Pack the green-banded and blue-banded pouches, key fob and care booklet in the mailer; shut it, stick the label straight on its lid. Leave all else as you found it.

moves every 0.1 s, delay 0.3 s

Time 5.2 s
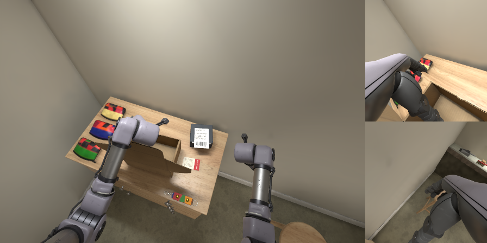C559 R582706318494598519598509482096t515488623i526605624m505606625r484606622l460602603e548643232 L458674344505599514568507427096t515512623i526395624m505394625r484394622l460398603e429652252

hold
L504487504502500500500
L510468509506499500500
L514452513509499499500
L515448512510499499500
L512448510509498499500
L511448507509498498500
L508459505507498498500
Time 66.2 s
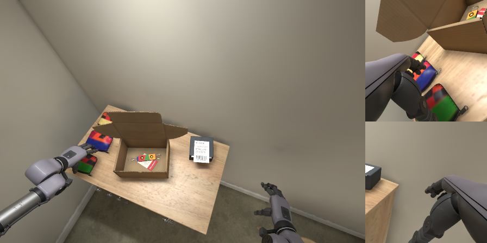C559 R581697278482591538541472587096t515488623i526605624m505606625r484606622l460602603e543653168 L382704323486598512452504412096t510515621i527388622m505389625r483388620l463412609e365616227

hold
hold
hold
hold
hold
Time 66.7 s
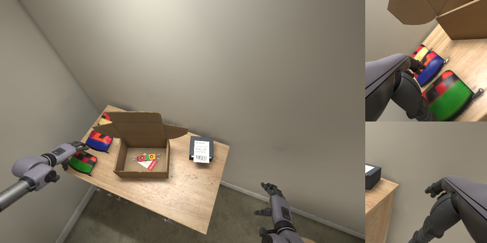C559 R581697278482591538541472587096t515488623i526605624m505606625r484606622l460602603e543653168 L371706326489599511452504412096t510515621i527388622m505389625r483388620l464413609e363611234

L501501499
hold
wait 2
L499510501
L499521502
L501525501500499500500
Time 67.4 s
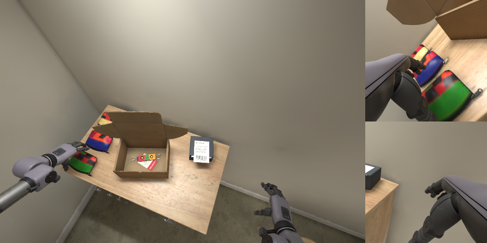C559 R581697278482591538541472587096t515488623i526605624m505606625r484606622l460602603e543653168 L372706326489599511452504412096t510515621i527388622m505389625r483388620l464413609e363612234

L500523501500499501500
L499522500
L500520500
L500520500
L499518500
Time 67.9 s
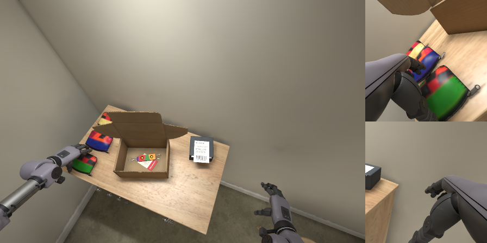C559 R581697278482591538541472587096t515488623i526605624m505606625r484606622l460602603e542653168 L371715327488599511453504412096t510515621i527388622m505389625r483388620l464413609e370621235

L500511500
Ll500502501
L500501500l500501501
Ll500502501
Ll500501500
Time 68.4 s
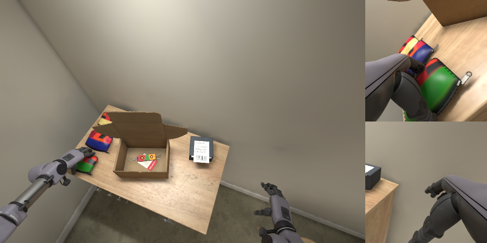C559 R581697278482591538541472587096t515488623i526605624m505606625r484606622l460602603e542653168 L371724327488599511453504412096t510515621i527387622m505389625r483388620l463413609e376628237

Ll499497499
Ll499497499
Lt501495502i500504502m500504501r500503501l499497499
Lt501494502m500508502r501508502l499497499
Lt502486504i499507503r501508502
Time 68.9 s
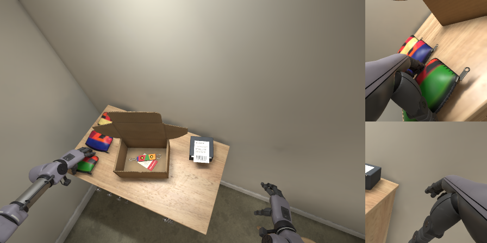C559 R581697278482591538541472587096t515488623i526605624m505606625r484606622l460602603e543653168 L371724327488599511453504412096t510515621i527387622m505389625r483388620l464415610e377629237

Lt502481504i500503501m500508501r501508502l499497499
Lt502481504i500504502m500508501r501508502l500498499
Lt503481503m500508501r501508502
Lt503481503m500508501r501508501l499498499
Lr501508501l499497499
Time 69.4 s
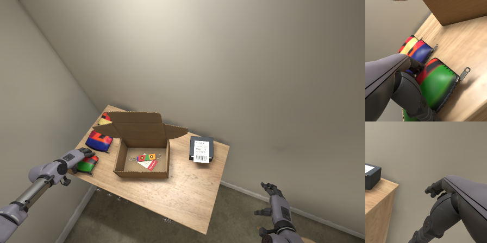C559 R581697278482591538541472587096t515488623i526605624m505606625r484606622l460602603e543653168 L371724327488599511453504412096t511509624i526389622m505397627r484397623l463411609e376629237

Lt501482502l499497499
Lt499486502
hold
hold
L500490500
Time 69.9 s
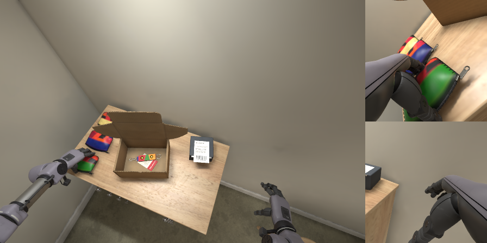C559 R581697278482591538541472587096t515488623i526605624m505606625r484606622l460602603e543653168 L371724327488599511453504412096t513506624i527389622m505399627r485401624l463411609e377629237

L500479500
L500466500
L504458501499498500500
L514457503496495501500
L524460505494492502500
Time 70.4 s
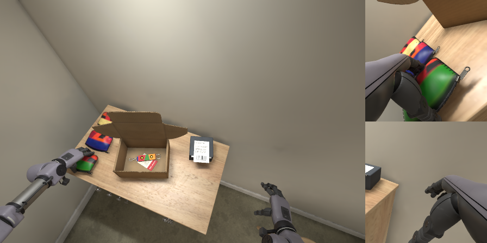C559 R581697278482591538541472587096t515488623i526605624m505606625r484606622l460602603e543653168 L371720327488599511453504412096t512506624i526389622m505400627r485401624l463411609e374626236

L533462503494490503500
L538464499495489503500
L543467495496489502500
L546470493498490501500
L549475491500491500500
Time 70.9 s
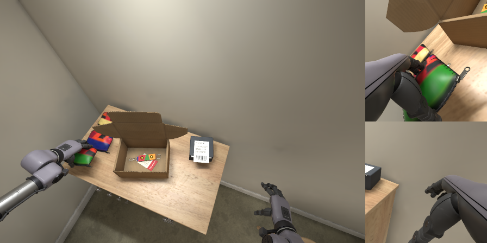C559 R581697278482591538541472587096t515488623i526605624m505606625r484606622l460602603e543653168 L382698327483599501464495407096t512506624i526389622m505399627r485401624l463411609e363611234

L552481490501492500500
L554488491503493499500
L555492494504494498500
L556497497505496497500
L555502500506497497500
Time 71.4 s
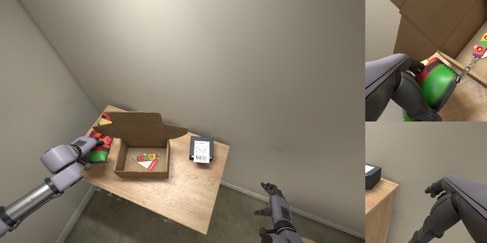C559 R581697278482591538541472587096t515488623i526605624m505606625r484606622l460602603e542653168 L407684323482598497480494402096t512506624i526389622m505400627r485401624l463411609e376629227

L555506503507497496500
L554509505507497496500
L553512508507498496500
L552514511508498495500
L539511509506499496500
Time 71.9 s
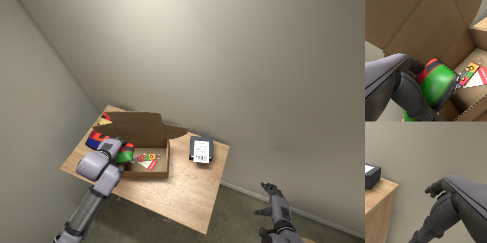C559 R581697278482591538541472587096t515488623i526605624m505606625r484606622l460602603e542653168 L436684323488599507488506401096t512506624i526389622m505399627r485401624l463411609e420653218

L519505504
hold
hold
hold
L500500500
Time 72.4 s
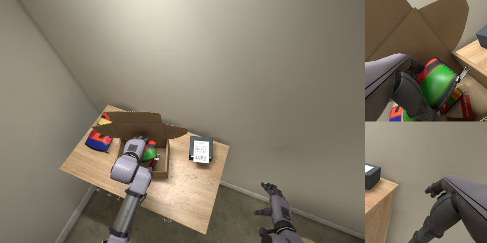C559 R582697278482591538541472587096t515488623i526605624m505606625r484606622l460602603e542653168 L455689327493599515491515402096t512506624i526389622m505400627r485401624l463411609e440654216

hold
L499500500
hold
hold
hold
L500515501
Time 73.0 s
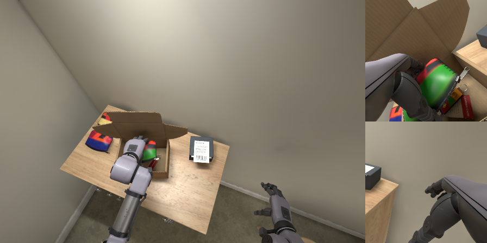C559 R581697278482591538541472587096t515488623i526605624m505606625r484606622l460602603e543653168 L454689327493599516491515402096t512506624i526389622m505400627r485401624l463411609e440654216

L500530501
L500538500
L501537500
L501535501
L500533501
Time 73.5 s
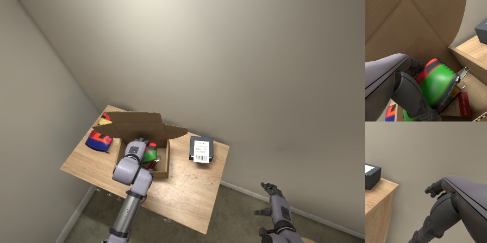C559 R581697278482591537541472587096t515488623i526605624m505606625r484606622l460602603e543653168 L454697327493599515491515402096t512506624i526389622m505399627r485401624l463411609e439654216

L500529500
L500523500
L500518500
L500514500
L500509500
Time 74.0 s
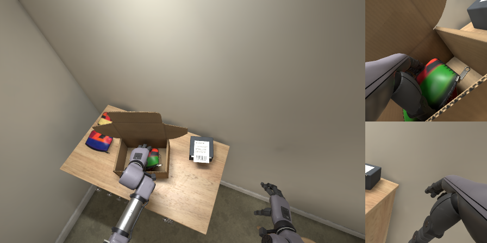C559 R581697278482591538541472587096t515488623i526605624m505606625r484606622l460602603e543653168 L455715327493599515491515402096t512506624i526389622m505400627r485401624l463411609e438654219

hold
Ll499497499
hold
Lt499507498i500496498m500494499r500496500
Lt499508498m500492499r499492498
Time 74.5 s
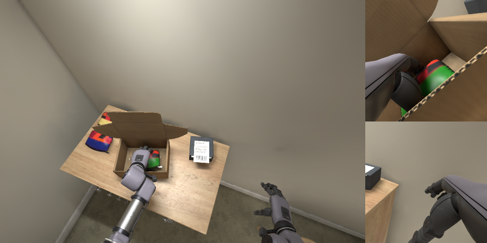C559 R581697278482591538541472587096t515488623i526605624m505606625r484606622l460602603e542653168 L455719327493598516491515402096t512506624i526390623m505399627r485401624l463411609e438654220

Lt499508498i501495498m500492499l500501500
Lt499507497i500498499m500494499r499492498
Li500501500m500496499r499495498l501502501
Lt500502499i500502501r500495499l501504501
Lt500497501i500502501
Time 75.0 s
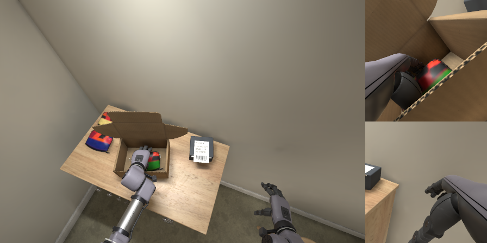C559 R581697278482591538541472587096t515488623i526605624m505606625r484606622l460602603e543653168 L455719327493599516491515402096t511515622i527385620m505391626r484393622l463409608e438654220

Li500503502r500499499l500502501
Lt500498501i500501500m500500499
Lt500499501i500499500
Lt500501500l500499500
Lt500502500i500501501l500498499
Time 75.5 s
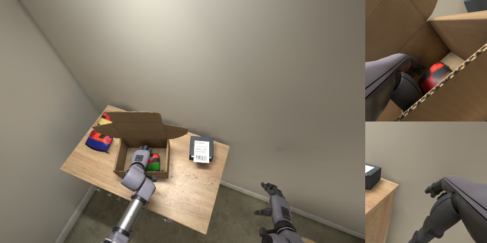C559 R581697278482591538541472587096t515488623i526605624m505606625r484606622l460602603e543653168 L455719327493599516491515402096t511514622i527389622m505389625r483388620l463412609e438654220

Li500500501
Ll499497499
L500497500l499496499
L500483500i500499500l499497499
L500467499500499500500i500501500l500501500
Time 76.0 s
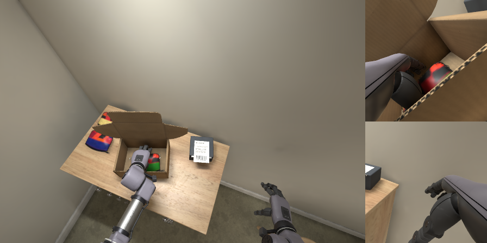C559 R581697278482591538541472587096t515488623i526605624m505606625r484606622l460602603e543653168 L455719327493599516491515402096t511516621i527389622m505389625r483388620l464413610e438654220

L500455499i500500501
L499450499i500499500l501503501
L495448498i500501500
L489450494499501500500i500500501
L474465486498502500500i500499500
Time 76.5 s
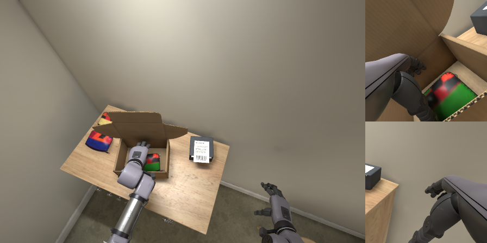C559 R581697278482591538541472587096t515488623i526605624m505606625r484606622l460602603e543653168 L455705327493598516491515402096t511516621i527388621m505389625r483388620l463411609e438654217

L460480480497502500500i500501500
L450490478496502500500i500499500
L448495480496502499500
L448499485496503499500i500499500
L447502490496504499500
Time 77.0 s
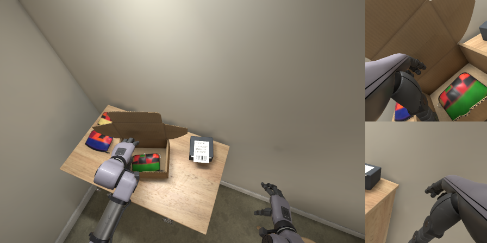C559 R581697278482591537541472587096t515488623i526605624m505606625r484606622l460602603e543653168 L439686319493599512489512401096t511516621i527389622m505389624r483388620l464413610e417651212

L446505497496504499500
L446509504496504499500
L449513512497504500500
L451517518498505500500
L457519524499505500500
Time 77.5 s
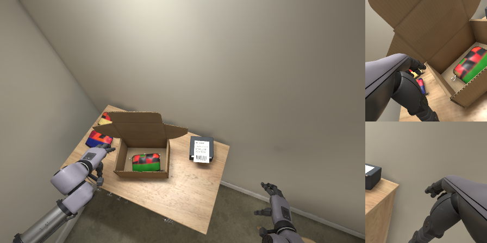C559 R581697278482591538541472587096t515488623i526605624m505606625r484606622l460602603e543653168 L415687314496600506483505402096t511516621i527388622m505389624r483388620l464413610e377629215

L459520530499505501500
L465521536500505502500
L471522540501506503500
L479521544501507503500
L488518547502507504500
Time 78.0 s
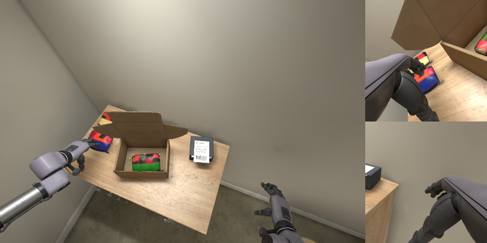C559 R581697278482591538541472587096t515488623i526605624m505606625r484606622l460602603e543653168 L391697326496600503474502403096t511516621i527388622m505389624r483388620l464413610e364613230

L501512550504508506500
L511506546505509507500
L511501529503507505500
L505500511
hold
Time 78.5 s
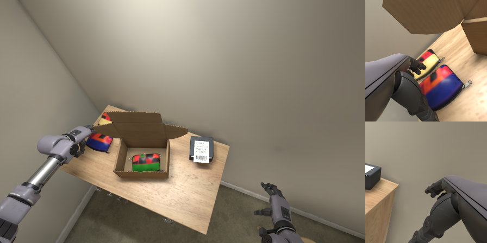C559 R581697278482591538541472587096t515488623i526605624m505606625r484606622l460602603e542653168 L384705351490599508462504408096t511516621i527388622m505389624r483388620l464413610e380630247

hold
hold
hold
L500511501t500501500l500498499
L501521501501499499500
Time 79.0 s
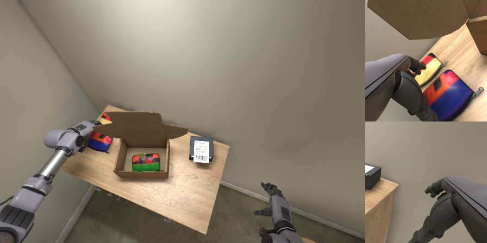C559 R581697278482591538541472587096t515488623i526605624m505606625r484606622l460602603e542653168 L386706356487599510458504410096t511516621i527388622m505389624r483388620l464413610e386633253

L502526501t500500501l500499500
L501524500l500501500
L500522501
L500521500l500501500
L500520500
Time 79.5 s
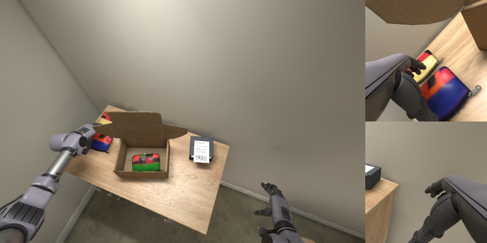C559 R581697278482591537541472587096t515488623i526605624m505606625r484606622l460602603e542653168 L386714356488599511458505409096t511516621i527388622m505389624r483388620l463412609e391635255

L500519500
L500512501
L500504500
hold
hold
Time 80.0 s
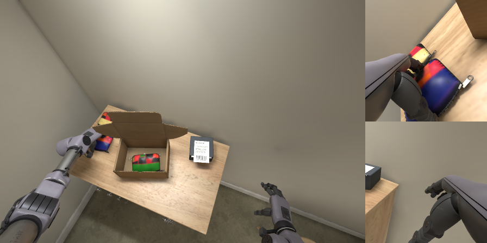C559 R581697278482591538541472587096t515488623i526605624m505606625r484606622l460602603e542653168 L386724356488599511458505409096t511516621i527388622m505389624r483388620l464413609e399637262

Ll500501501
Lt501492502i499506503m500507501r501507502l500502501
Lt502487504i499505502m500508502r501508502l500501500
Lt502481504i499507503m500508501r501508502l499498499
Lt501492501i499508502m500508501r501508502
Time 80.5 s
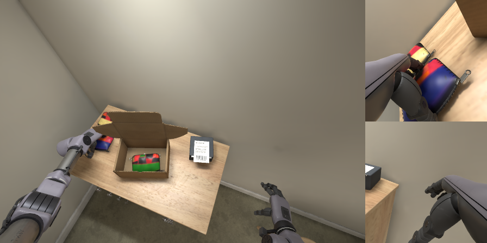C559 R581697278482591538541472587096t515488623i526605624m505606625r484606622l460602603e543653168 L386724356488599511458505409096t511516621i527388622m505389625r483388620l464413610e399637263

Lt501492501i499508503m500508501r501508502l499497499
Lm500508500r501508501
Li500505502m500508501r501508501
Lm500508500r501508501
Lt500492502m500508500r501508501
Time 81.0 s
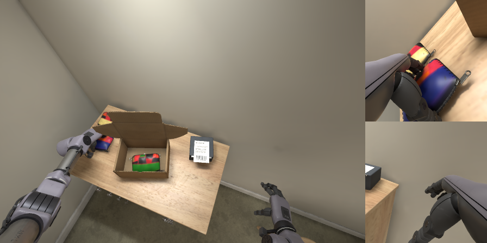C559 R581697278482591538541472587096t515488623i526605624m505606625r484606622l460602603e543653168 L386724356488599511458505409096t512508623i526393624m505401626r485401623l464414610e399637262

Li500504501r501508501
hold
hold
hold
L500492499
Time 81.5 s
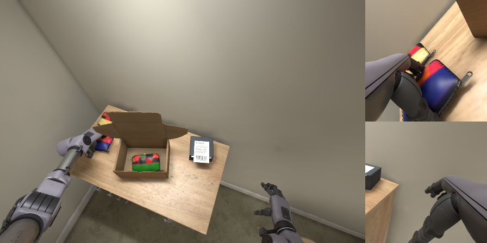C559 R581697278482591538541472587096t515488623i526605624m505606625r484606622l460602603e543653168 L386724356488599511458505409096t513512622i526394624m505405626r485405624l464414610e399637263

L499482499
L497469498
L495462494499500500500
L490469478498500498500
L486480463497499496500
L488485454496499495500
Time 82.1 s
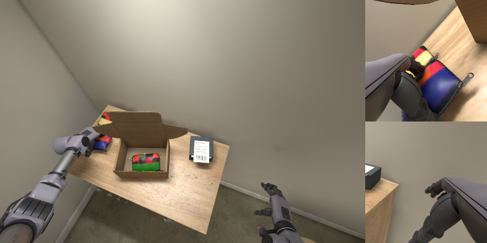C559 R582697278482591538541472587096t515488623i526605624m505606625r484606622l460602603e543653168 L386717356488599511458505409096t513513622i526395625m505406627r485406624l464414610e394636257

L497482454496498494500
L510477457497498495500
L521474462497497496500
L531473469497497496500
L538473475498497496500
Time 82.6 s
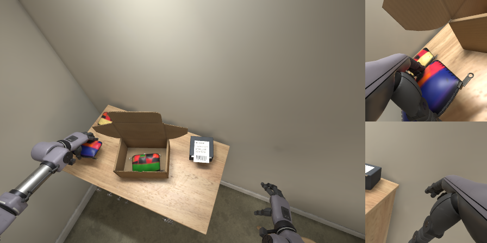C559 R581697278482591538541472587096t515488623i526605624m505606625r484606622l460602603e543653168 L381705338493600506460503408096t513513622i526395625m505406627r485406624l464414610e372623240

L542474480499496497500
L544476485499496498500
L547478489500496499500
L548481493500495500500
L550484496501495500500
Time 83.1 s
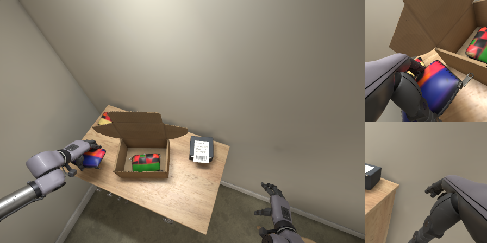C559 R581697278482591538541472587096t515488623i526605624m505606625r484606622l460602603e543653168 L398691322498600502466501406096t513513622i526395625m505406627r485406624l464414610e360606232

L551487499501495500500
L551492503502494501500
L552497506502494501500
L553505510502493502500
L549512513503493503500
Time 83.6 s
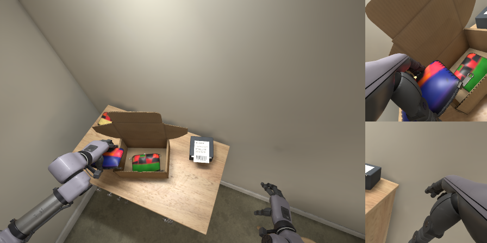C559 R581697278482591538541472587096t515488623i526605624m505606625r484606622l460602603e542653168 L423682319498600503475503403096t513513622i526395625m505406627r485406624l464414610e377630222

L545519516504492503500
L540524517504492503500
L526517512
L509507504
hold
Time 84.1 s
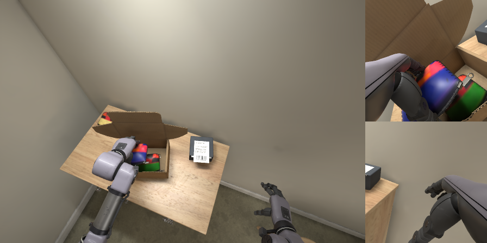C559 R581697278482591538541472587096t515488623i526605624m505606625r484606622l460602603e542653168 L448685324494600508487507401096t513513622i526396625m505406627r485406624l464414610e430654219

hold
L499514500501500500500
L499529500
L498537498
L499534499
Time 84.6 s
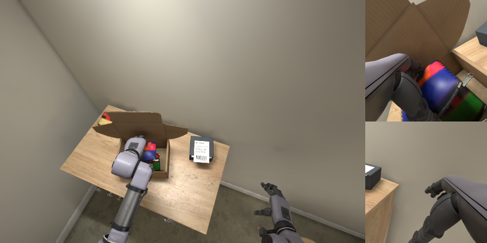C559 R581697278482591538541472587096t515488623i526605624m505606625r484606622l460602603e543653168 L455690327492599509491509401096t513513622i526396625m505406627r485406624l464414610e441654220

L499528500501500500500
L499522500
L500517500
L500514500
L500508500
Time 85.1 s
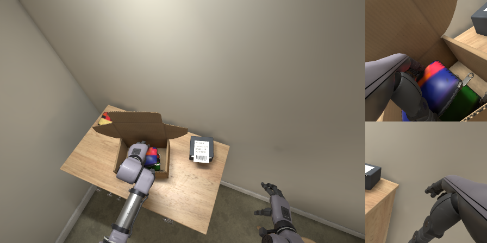C559 R581697278482591538541472587096t515488623i526605624m505606625r484606622l460602603e543653168 L454707327492599510491510401096t513513622i526396625m505406627r485406624l464414610e439654219

hold
hold
hold
hold
hold
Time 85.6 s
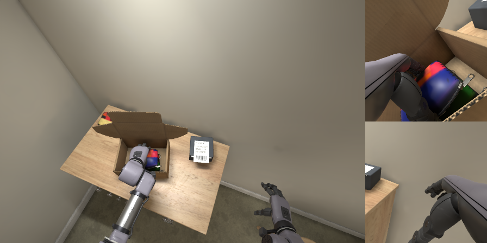C559 R581697278482591538541472587096t515488623i526605624m505606625r484606622l460602603e543653168 L454711327492599511491510401096t513513622i526396625m505406627r485406624l464414610e438654220

Lt499499501i500496499m500495500r500496500
Lt498506498m500492500r499492499
Lt498507497m500492499
Lt498512494i500497499m500492499r499492498
Li500496499m500492499l499497499
Lt499504498i501495498m500495500
